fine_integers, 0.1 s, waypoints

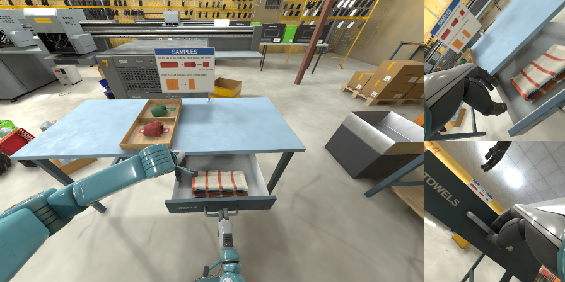R 387 -45 732, 81 2 -58, 58 1 81, 1, tips 16 41 123, 22 56 125, 5 58 125. L 474 118 923, 0 0 -100, -100 -2 0, 45, tips 15 -16 124, 21 -77 125, 4 -77 125. Base. Head 0 42. Camera 149 0 1381, 74 0 -67, 0 -100 0
38745,-4501,73213,16349,16695,8579,118,1552,4062,12299,2160,5608,12468,462,5751,12455,47396,11786,92256,-22372,21994,37,4548,1484,-1633,12432,2092,-7702,12523,393,-7659,12510,0,0,0,-11,7346

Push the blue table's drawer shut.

38531,-4495,73535,16378,16695,8580,0,1938,6994,10717,1940,3400,11370,489,4834,11995,47359,11780,92399,-22488,21859,-120,4593,1472,-1645,12432,2165,-7675,12550,400,-7746,12518,-3,0,0,158,7177
